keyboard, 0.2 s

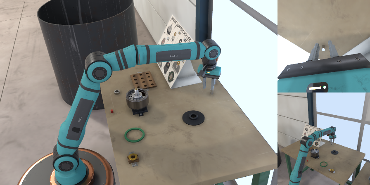R 275 989 1367, -1 100 0, -92 0 39, 30. Base. Camera 1063, -6 59 81, 100 10 0

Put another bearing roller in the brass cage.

> d12 f10 w15
